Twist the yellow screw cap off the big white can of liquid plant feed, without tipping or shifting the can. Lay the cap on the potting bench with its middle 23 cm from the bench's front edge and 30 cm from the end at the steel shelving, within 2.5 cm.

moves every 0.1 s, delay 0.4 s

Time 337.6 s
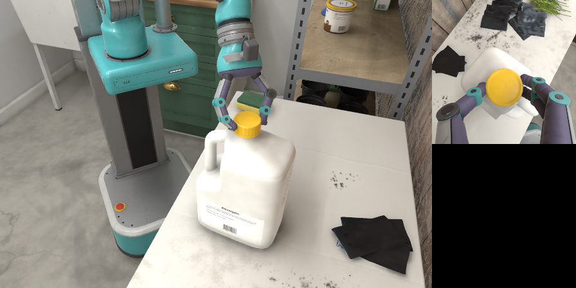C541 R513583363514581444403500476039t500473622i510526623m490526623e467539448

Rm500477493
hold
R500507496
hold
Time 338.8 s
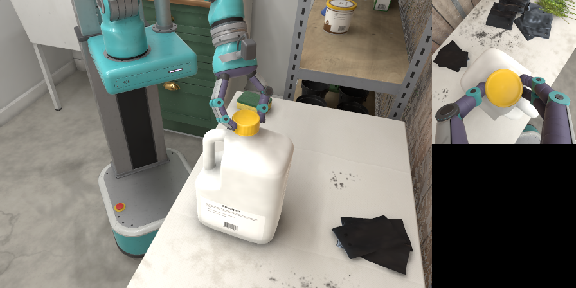C541 R512583364519582446405501468039t500472621i510526623m490526622e465537449

hold
R502507496500504501500t500521494i500484496m500484497
R502505496500509501500t500505499i500496499m500496499
R503503497t500499500i500501500m500501500
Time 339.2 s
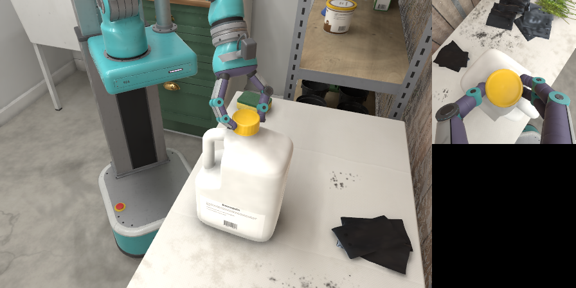C541 R512583364519582446405501467039t500472621i510526623m490526622e465537449

R502501497500504500500t500497500i500501500m500501500
Rt500496500i500503500m500501500
Rt500490500i500510500m500508500
Rt500484501i500517500m500516501
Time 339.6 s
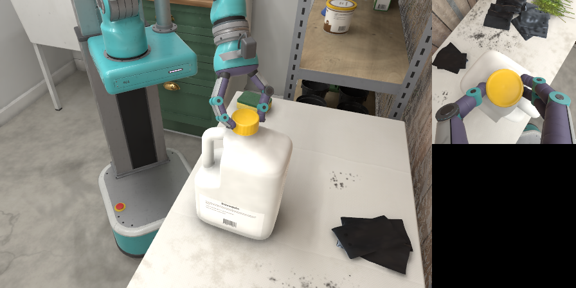C541 R512583364516582444404500473040t500473621i510527623m490528622e466537449

hold
hold
hold
hold
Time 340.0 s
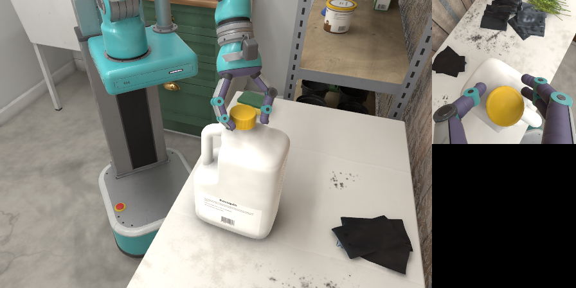C541 R513583363514582444403500476052t500466621i510532623m490532622e467538449

hold
hold
hold
hold
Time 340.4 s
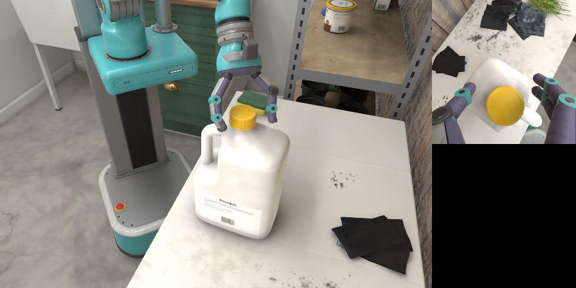C541 R513583363514582444403500476075t500455622i510544623m490544623e467538449

hold
hold
hold
hold
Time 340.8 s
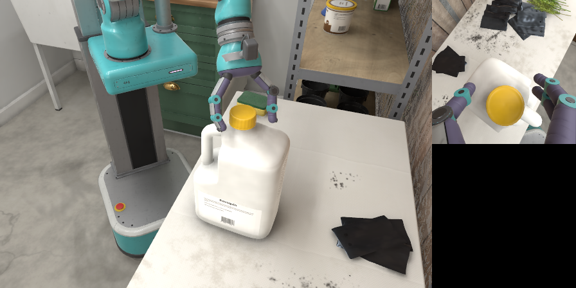C541 R513583363514582444403500476075t500455622i510545623m490544623e467538449

hold
hold
hold
hold
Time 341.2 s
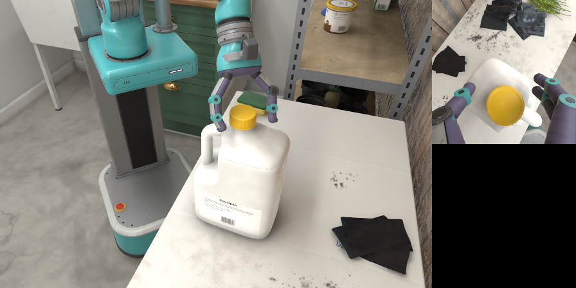C541 R513583363514582444403500476075t500455622i510545623m490544623e467538449

hold
hold
hold
hold
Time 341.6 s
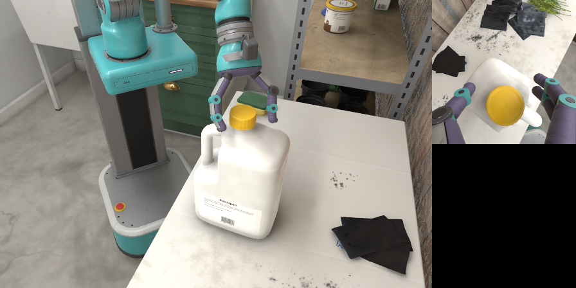C541 R513583363514582444403500476075t500455622i510545623m490544623e467538449

hold
hold
hold
hold
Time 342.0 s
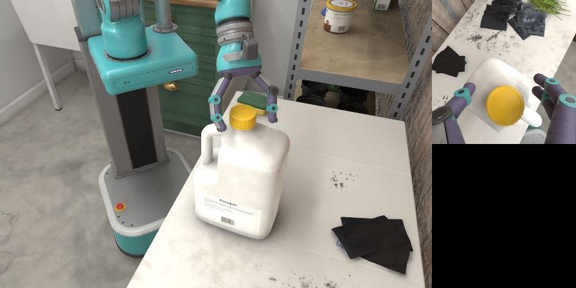C541 R513583363514582444403500476075t500455622i510545623m490544623e467538449

hold
hold
hold
hold
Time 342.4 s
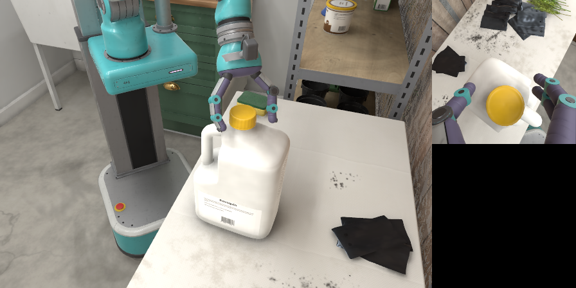C541 R513583363514582444403500476075t500455622i510545623m490544623e467538449

hold
hold
hold
hold
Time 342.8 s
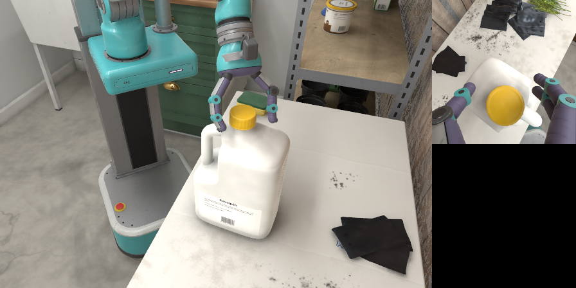C541 R513583363514582444403500476075t500455622i510545623m490544623e467538449

hold
hold
hold
hold
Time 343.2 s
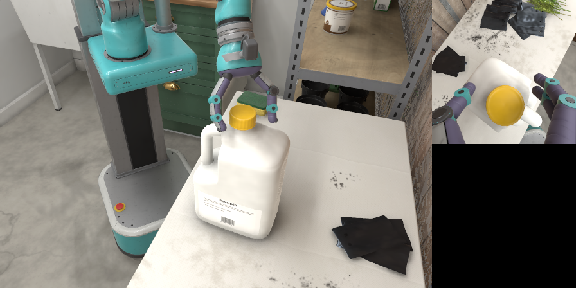C541 R513583363514582444403500476075t500455622i510545623m490544623e467538449

hold
hold
hold
hold
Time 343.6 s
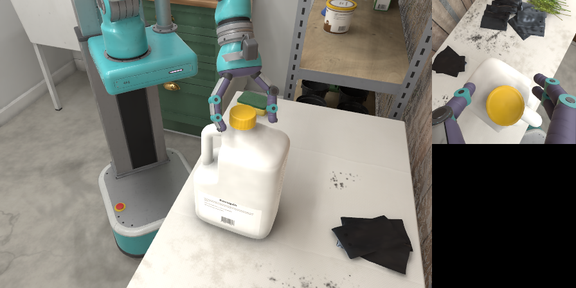C541 R513583363514582444403500476075t500455622i510545623m490544623e467538449

hold
hold
hold
hold
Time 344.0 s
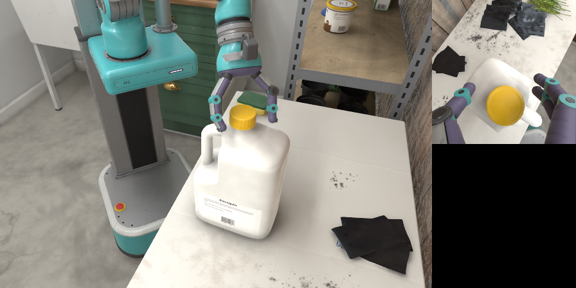C541 R513583363514582444403500476075t500455622i510545623m490544623e467538449

hold
hold
hold
hold
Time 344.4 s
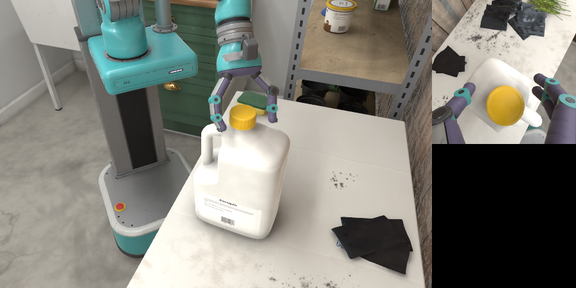C541 R513583363514582444403500476075t500455622i510545623m490544623e467538449

hold
hold
hold
hold
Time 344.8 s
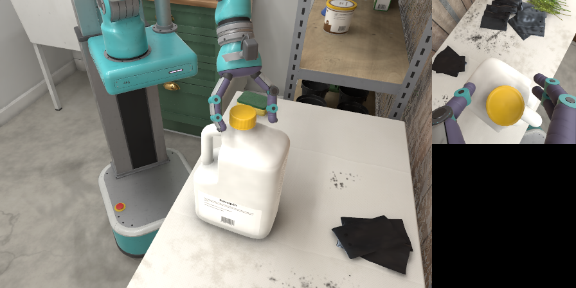C541 R513583363514582444403500476075t500455622i510545623m490544623e467538449

hold
hold
hold
hold
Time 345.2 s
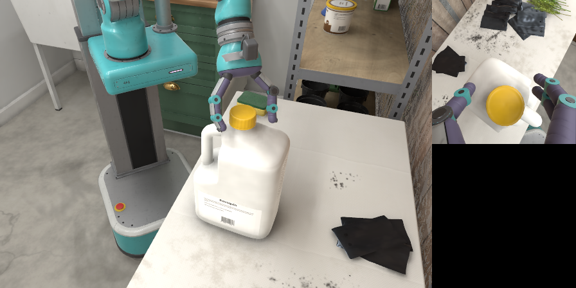C541 R513583363514582444403500476075t500455622i510545623m490544623e467538449

hold
hold
hold
hold
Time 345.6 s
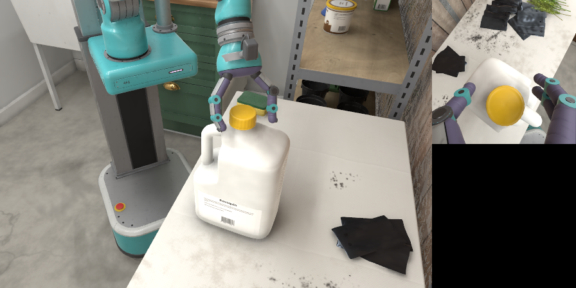C541 R513583363514582444403500476075t500455622i510545623m490544623e467538449

hold
hold
hold
hold
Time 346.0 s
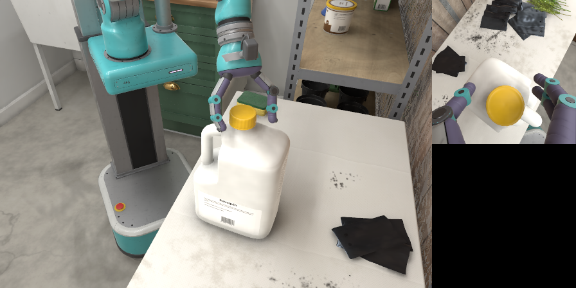C541 R513583363514582444403500476075t500455622i510545623m490544623e467538449

hold
hold
hold
hold
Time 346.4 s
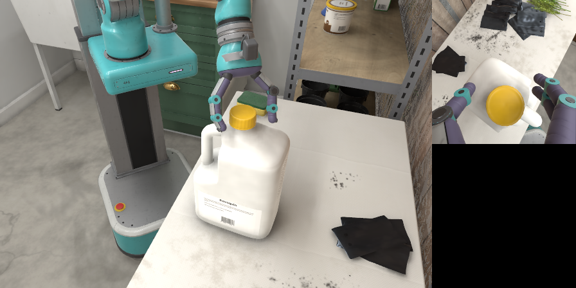C541 R513583363514582444403500476075t500455622i510545623m490544623e467538449

hold
hold
hold
hold
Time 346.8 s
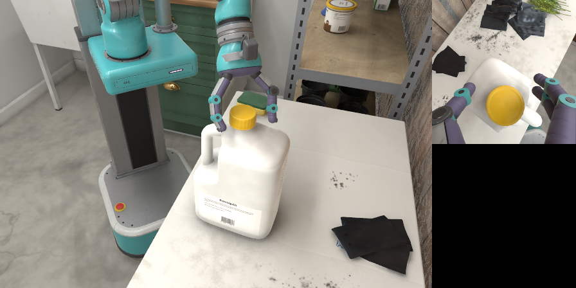C541 R513583363514582444403500476075t500455622i510545623m490544623e467538449

hold
hold
hold
hold
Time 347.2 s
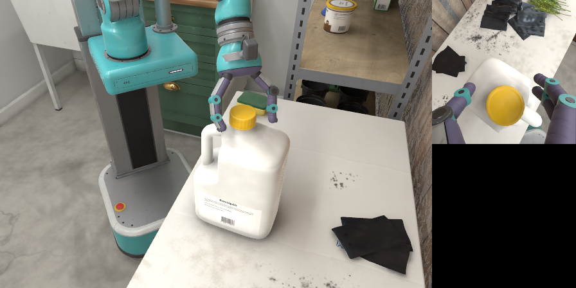C541 R513583363514582444403500476075t500455622i510545623m490544623e467538449

hold
hold
hold
hold
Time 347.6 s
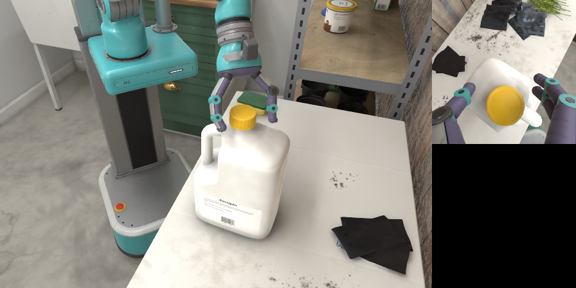C541 R513583363514582444403500476075t500455622i510545623m490544623e467538449

hold
hold
hold
R499500503501501500500t500506500i500496500m500497500
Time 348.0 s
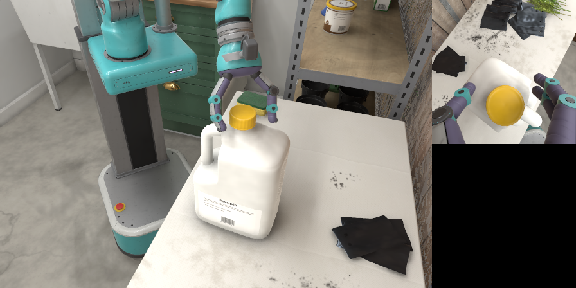C541 R513583363514582444403500476075t500455622i510545623m490544623e467538449

R499500505502503500500t500507500i500495500m500495500
R498499508503504501500i500495500
R498499509503504501500t500502500i500496500m500495500
R498499508502504501500i500497500m500497500
